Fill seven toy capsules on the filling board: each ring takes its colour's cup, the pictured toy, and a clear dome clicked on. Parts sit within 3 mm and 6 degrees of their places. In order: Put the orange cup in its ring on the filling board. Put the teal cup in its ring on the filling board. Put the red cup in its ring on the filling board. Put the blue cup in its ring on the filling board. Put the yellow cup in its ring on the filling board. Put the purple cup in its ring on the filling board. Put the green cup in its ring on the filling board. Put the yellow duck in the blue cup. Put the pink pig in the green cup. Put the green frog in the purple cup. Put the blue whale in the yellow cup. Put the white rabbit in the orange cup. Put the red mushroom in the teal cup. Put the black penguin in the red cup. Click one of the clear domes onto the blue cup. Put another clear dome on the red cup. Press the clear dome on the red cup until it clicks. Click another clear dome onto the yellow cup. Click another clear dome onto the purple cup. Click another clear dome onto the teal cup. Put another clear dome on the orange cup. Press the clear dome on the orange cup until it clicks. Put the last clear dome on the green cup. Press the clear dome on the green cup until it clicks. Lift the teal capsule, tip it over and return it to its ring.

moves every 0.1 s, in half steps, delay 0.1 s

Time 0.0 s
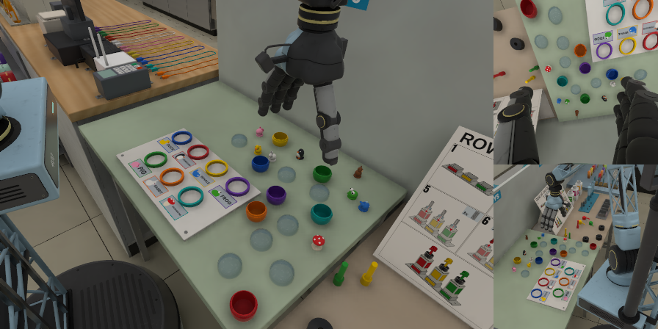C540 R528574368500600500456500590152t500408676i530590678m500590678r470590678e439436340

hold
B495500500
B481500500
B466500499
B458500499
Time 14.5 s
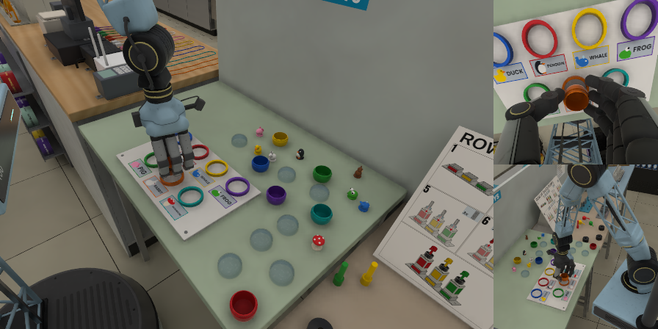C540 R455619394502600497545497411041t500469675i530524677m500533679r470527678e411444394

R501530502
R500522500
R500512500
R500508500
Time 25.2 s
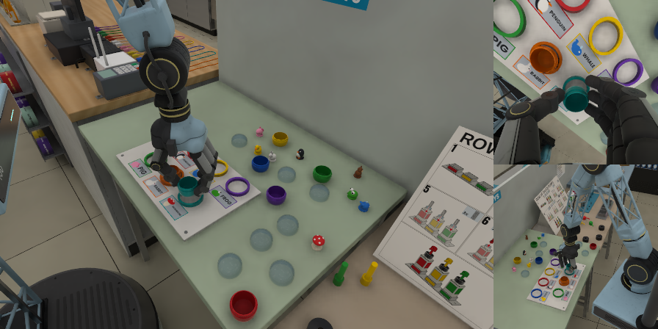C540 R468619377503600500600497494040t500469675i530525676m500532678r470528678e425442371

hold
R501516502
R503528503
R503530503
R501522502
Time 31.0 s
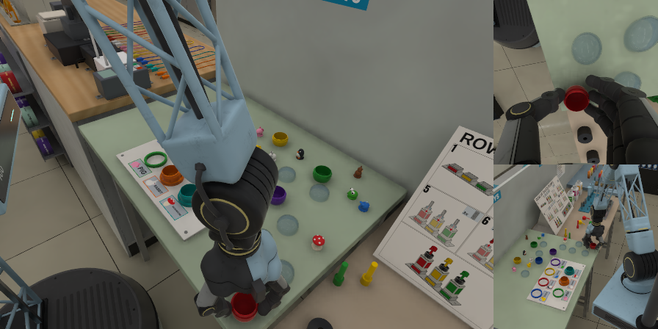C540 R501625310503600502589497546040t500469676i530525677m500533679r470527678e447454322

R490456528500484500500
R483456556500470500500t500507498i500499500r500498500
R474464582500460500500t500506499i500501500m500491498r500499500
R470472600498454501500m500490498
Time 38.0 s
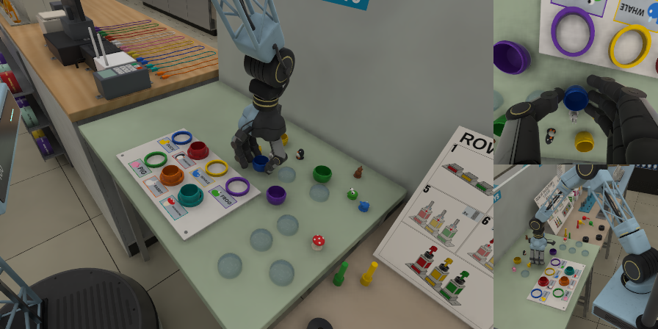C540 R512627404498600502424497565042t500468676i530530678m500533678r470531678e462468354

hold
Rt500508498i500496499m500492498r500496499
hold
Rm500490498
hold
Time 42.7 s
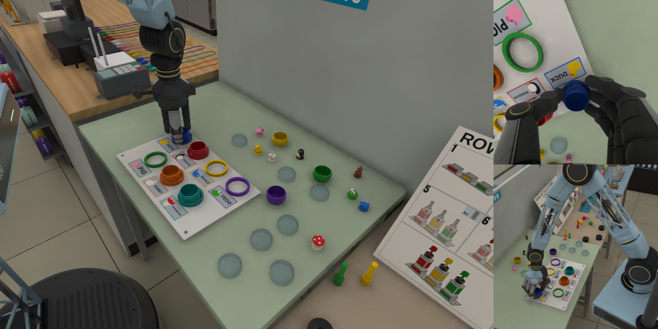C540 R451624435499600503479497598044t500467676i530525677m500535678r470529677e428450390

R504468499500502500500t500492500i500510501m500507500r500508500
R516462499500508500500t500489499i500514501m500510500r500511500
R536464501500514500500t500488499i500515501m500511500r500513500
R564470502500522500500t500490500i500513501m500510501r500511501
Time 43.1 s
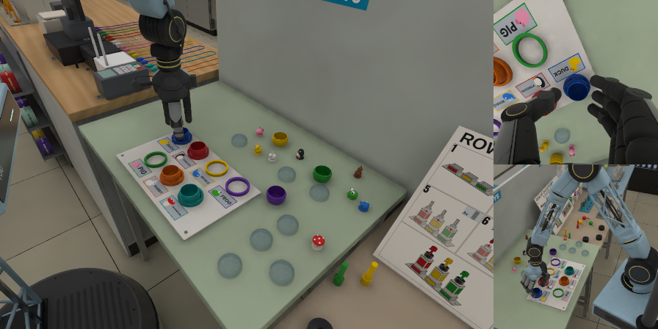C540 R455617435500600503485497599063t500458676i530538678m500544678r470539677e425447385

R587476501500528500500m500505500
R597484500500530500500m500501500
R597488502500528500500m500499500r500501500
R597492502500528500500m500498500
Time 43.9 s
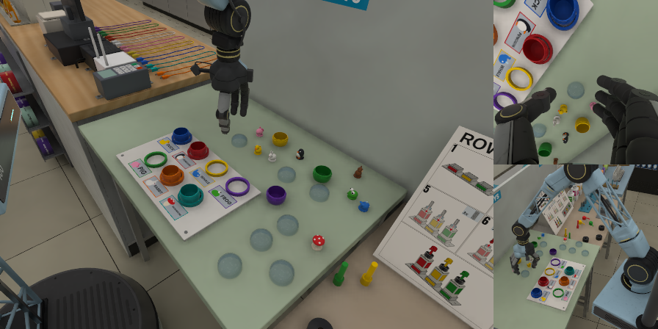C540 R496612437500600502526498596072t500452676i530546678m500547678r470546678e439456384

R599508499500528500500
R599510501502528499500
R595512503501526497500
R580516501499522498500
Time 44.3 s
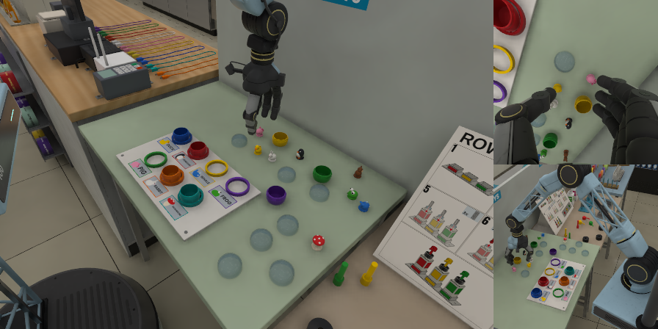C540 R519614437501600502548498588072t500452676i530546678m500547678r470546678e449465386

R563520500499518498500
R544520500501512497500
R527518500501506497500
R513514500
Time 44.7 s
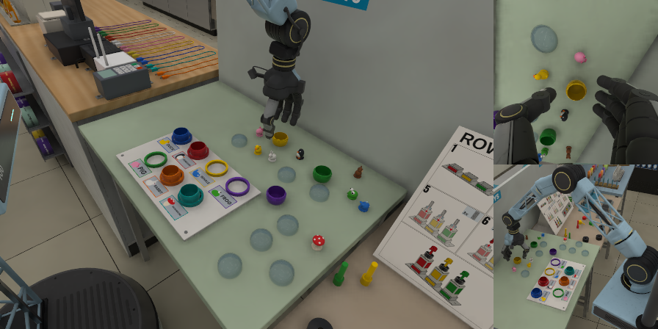C540 R528619437501600502555498584072t500452676i530546678m500547678r470546678e454472388

R504508501
R500502500
hold
hold
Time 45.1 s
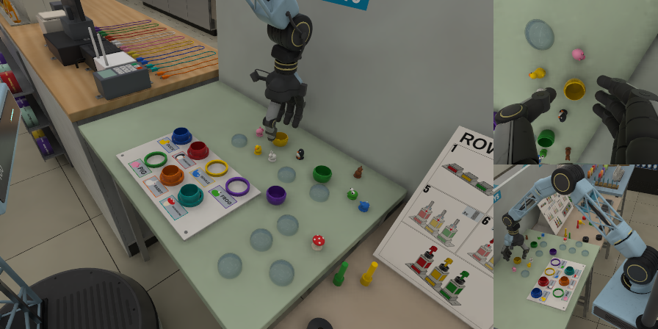C540 R528619437502600502554497584072t500452676i530546678m500547678r470546678e455473389

R497518499t500502500i500498500m500498500r500498500
R497534497t500505500i500495500m500495500r500495500
R497538497t500509500i500491500m500492500r500491500
R499530498t500511500i500489500m500489500r500489500
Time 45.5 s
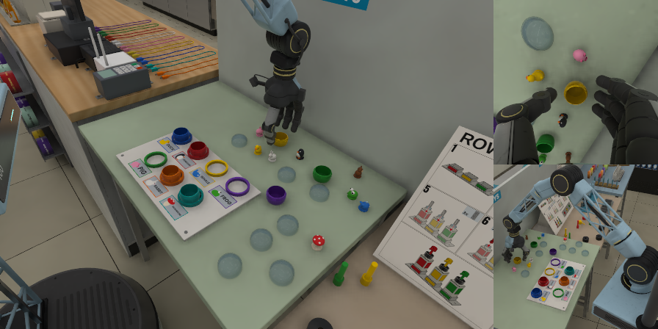C540 R528625437501600502554497584064t500455676i530542678m500543678r470542678e456476390

R500518500t500512500i500488500m500488500r500488500
R500510500t500512500i500488500m500488500r500488500
Rt500502500i500499500m500499500r500499500
Rt500503498i500499499m500499499r500499499
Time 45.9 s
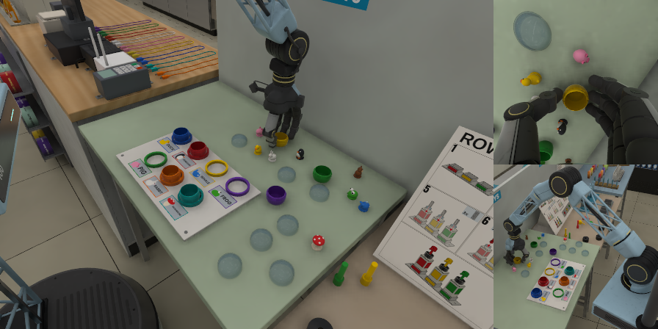C540 R528628437502600502554497584044t500466676i530531678m500533678r470531678e457478390

Rt500506498i500499499m500497499r500499499
Rt500511497i500494499m500493499r500494499
R500500500
hold
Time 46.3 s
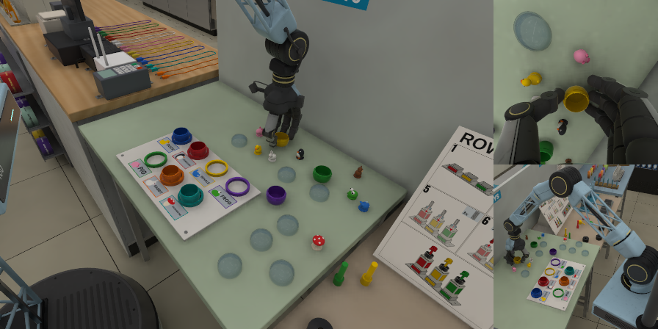C540 R528628437502600502554497584041t500469675i530527677m500533678r470529678e457478390

Ri500498499m500491498r500495499
R500494500t500504499i500501500m500493498r500497499
R500484500i500501500
R492466496m500493499
R483452487t500505499
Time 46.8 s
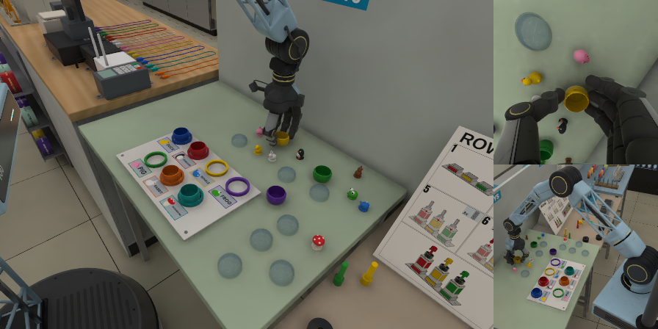C540 R528625437502600502554497584041t500469675i530526677m500533678r470528678e456475389

R461450471t500506499i500499500
R436458453
R423468443
R414478437
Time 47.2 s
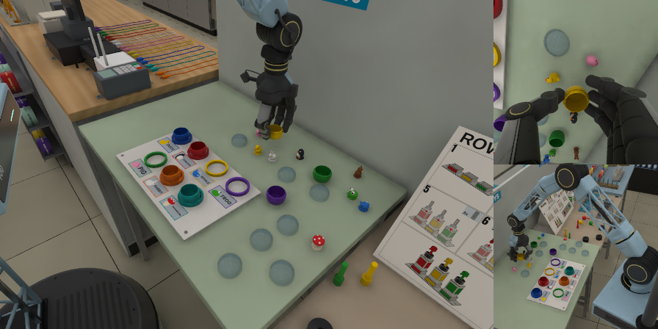C540 R517616429502600503554497584041t500469675i530525677m500533678r470528678e447462383

R412488436t500507498m500492498r500497499
R412494436t500508498i500499500r500496499
R411500434
R414506435
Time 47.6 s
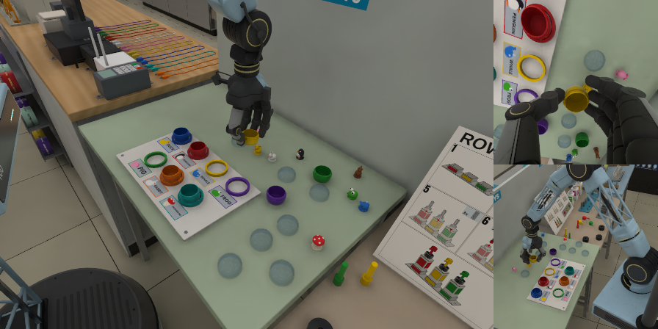C540 R496614413502600503554496584040t500469675i530525677m500532678r470528677e437451375

R426512446t500505499i500501500m500493499r500498500
R440516458
R458520469t500506499r500497500
R474518479
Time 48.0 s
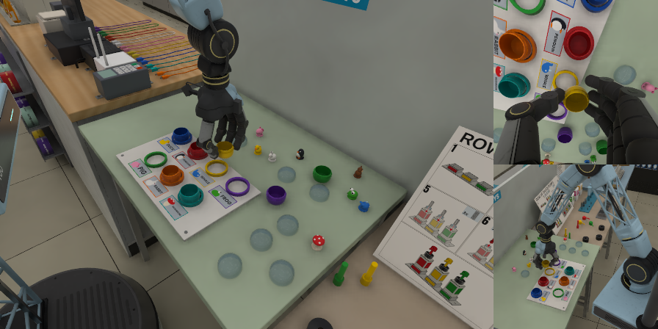C540 R484616404502600503554497584041t500469675i530525677m500532678r470528678e433447372

R489514491
R497510497
hold
hold
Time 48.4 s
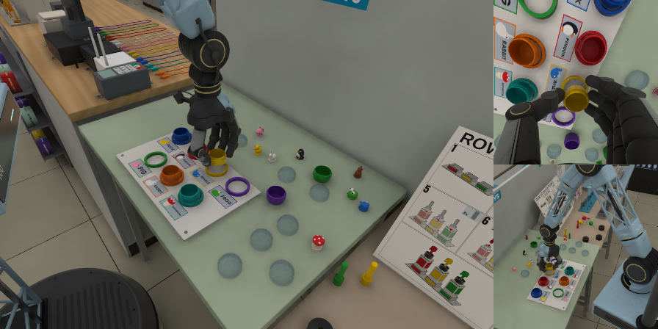C540 R481619402502600502554497584041t500469676i530525677m500532678r470528678e435448372

hold
R496514501
R492528502
R494530502
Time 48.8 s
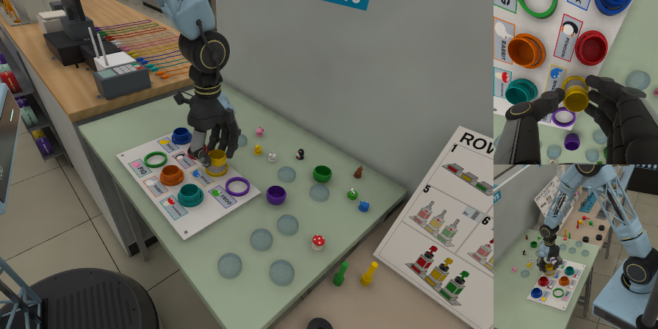C540 R481621402502600502554497584041t500469676i530525677m500532678r470528678e436449374

R496522499
R497514499
R500508500
hold
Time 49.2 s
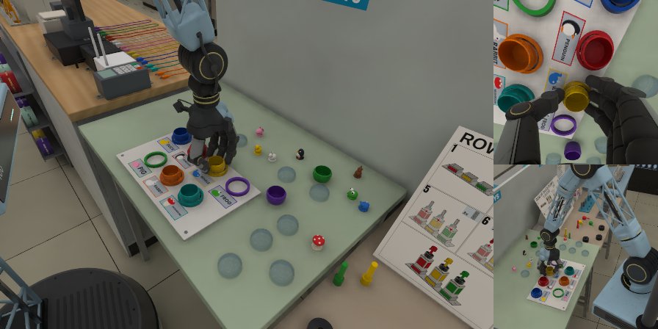C540 R480625402502600503554497584040t500468676i530525677m500532678r470528678e438451375

Rt500507498i500499500r500497499
Rt500508498
Rt500509498
Rt500507498m500495499
R498502501t500502500m500498500r500499500
R498500501t500499500i500501500m500501500r500501500
hold
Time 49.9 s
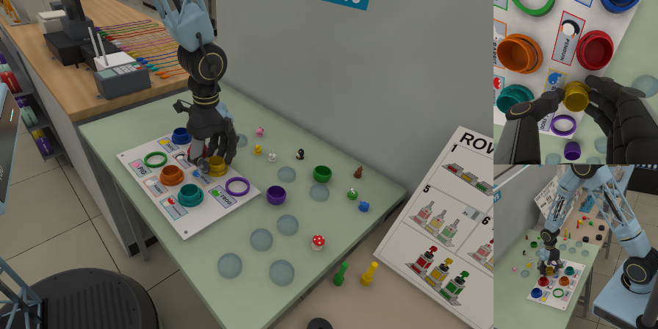C540 R480625403502600503554497584041t500468676i530525677m500532678r470528678e438451375

R500498500t500499500i500502500m500501500r500501500
R500494500t500499500i500502500m500501500r500501500
R500488500t500497500i500504500m500503500r500504500
R500476500t500493500i500510501m500507500r500510500
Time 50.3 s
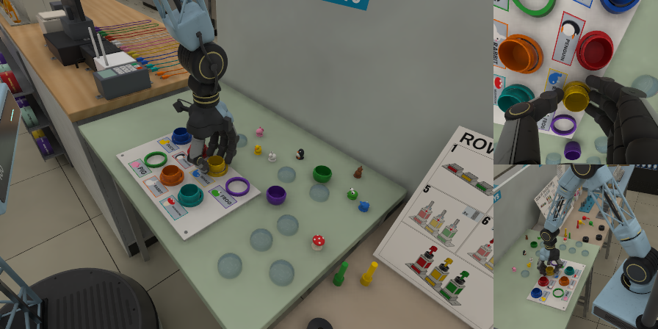C540 R480624403502600502554497584045t500466676i530527677m500534678r470530678e437450375

R504468499t500490500i500513501m500509500r500511500
R515464489500498500500t500489500i500514501m500511500r500512500
R534466476500492500500t500490500i500512500m500509500r500510500
R558474460500488500500i500508500m500505500
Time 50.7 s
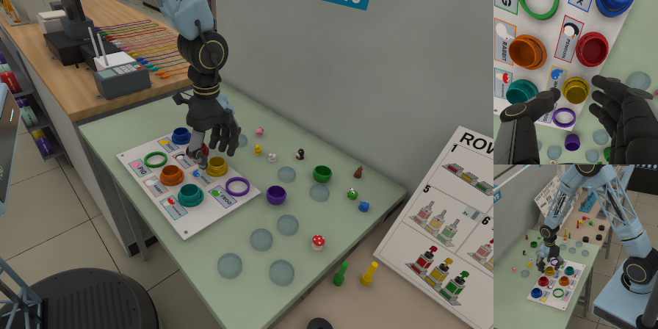C540 R484617400502600502552497585067t500455676i530542678m500545678r470543678e434447370

R576482450500486500500m500501500e524508458
R583490446501484502500r500501500
R585496443500484500500
R586502442500486500500
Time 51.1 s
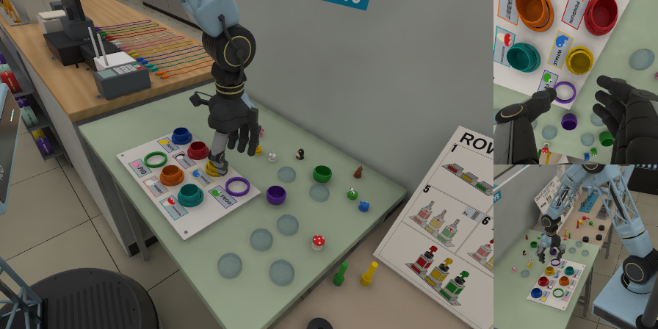C540 R501614389501600503542497591072t500452676i530546678m500547678r470546678e441449360

R581506446500486500500
R571512454499488498500
R557516461499490498500
R540516474499492498500
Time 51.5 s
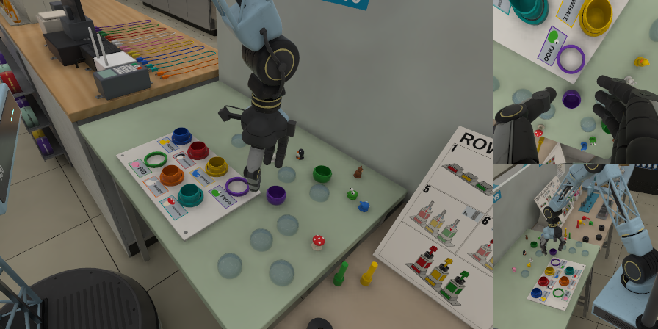C540 R515616380501600503534497594072t500452676i530546678m500547678r470546678e450456352

R524516484
R510512492
R504508499
hold
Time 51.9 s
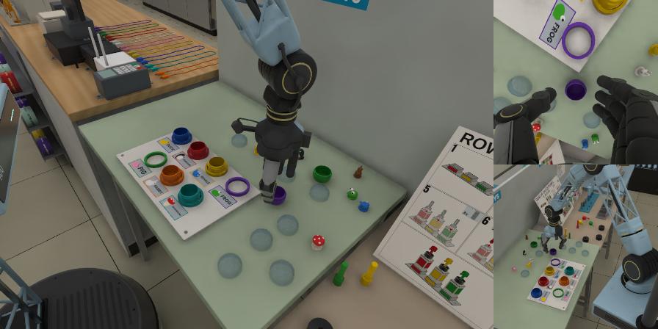C540 R520619376501600503532497595072t500452676i530546678m500547678r470546678e453458351

R500500500
hold
R500500500
R500504500t500502500i500498500m500498500r500498500
R500518500t500505500i500495500m500495500r500495500
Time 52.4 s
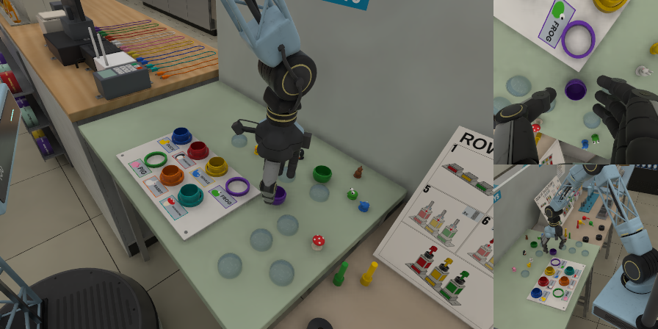C540 R520619376501600503532497595071t500452676i530546678m500546678r470546678e453458351

R500534500t500509500i500491500m500492500r500491500
R499536498t500511500i500489500m500489500r500489500
R499530498t500512500i500489500m500488500r500489500
R501518497t500512500i500489500m500488500r500489500
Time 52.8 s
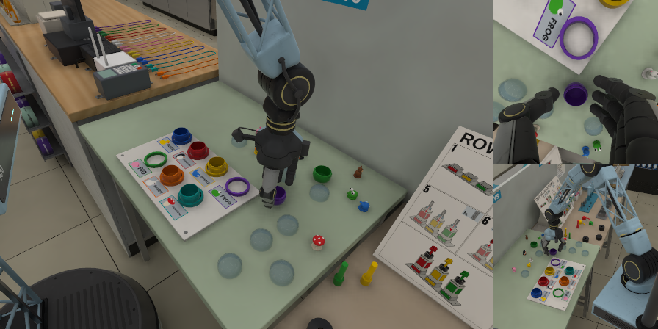C540 R520626376501600503532497595054t500460676i530537678m500537678r470537678e457462352

R500510500t500502500i500499500m500499500r500499500
R500504500t500504499i500499500m500498500r500499500
Rt500507498i500498499m500496499r500498499
Rt500509497i500496499r500496499
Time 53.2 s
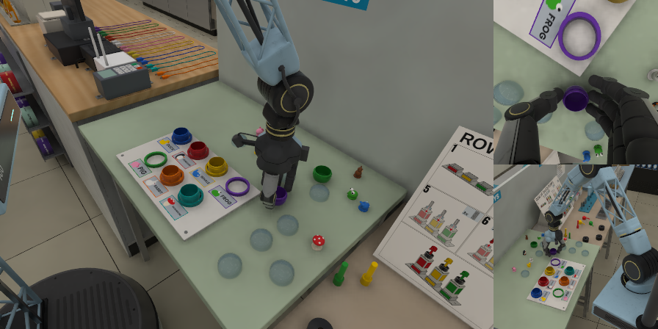C540 R520628376501600503532497595043t500466676i530532678m500533678r470532678e458463352

Rm500495499
Rt500508498i500496499m500492498r500496499
Rm500491498
hold
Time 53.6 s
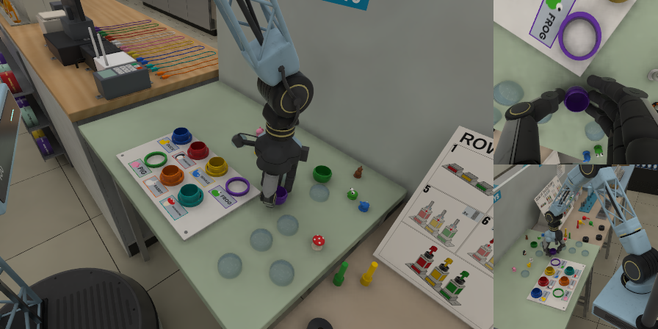C540 R520628376501600503532497595040t500470675i530526677m500533678r470529677e458463352

R500494500r500496500
R500488500t500506499i500500501r500497500
R496474501t500504500i500501501r500498500
R489462504500504500500t500504499m500492498
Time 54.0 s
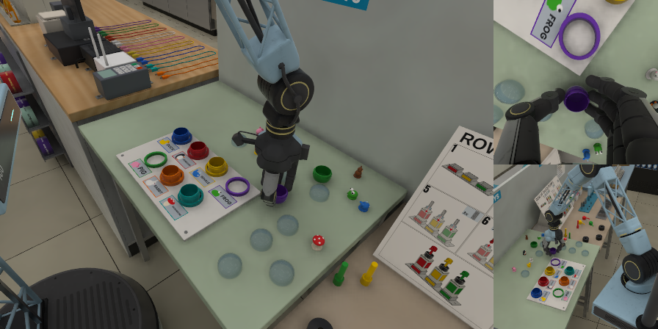C540 R520625376501600503532497595041t500469675i530526677m500533678r470528678e456462352

R470456510500510500500t500505499
R447462519501518502500m500493499
R433474526501522502500
R427486528500522500500t500506498r500498499
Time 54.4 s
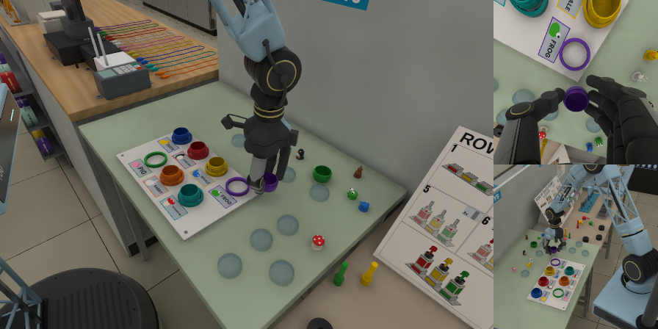C540 R510617380501600503543497590041t500469676i530527677m500533679r470528678e447453355

R432498524500520500500t500507498i500499500m500492498r500497499
R445504520500516500500t500508498
R463510514501512502500m500491498
R474512511499506503500
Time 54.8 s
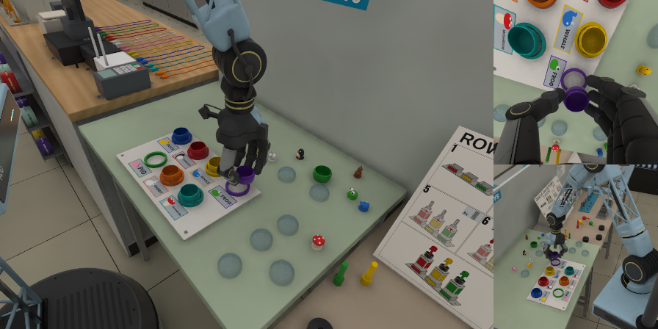C540 R498617384502600503554496584040t500469675i530526677m500533679r470528677e441449360

R487510504t500505499m500492498
R496506501
hold
Rt500506499
